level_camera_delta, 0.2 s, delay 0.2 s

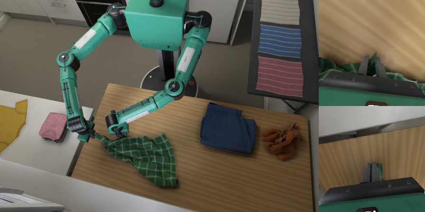R -504 1125 359, 0 100 -1, 23 1 97, 2. L -340 1190 389, 0 100 -1, 99 0 13, 21. Base. Camera 1984, -9 90 43, 100 9 0

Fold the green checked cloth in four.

R500500500500500500498 L500503500500500499485 B500500500
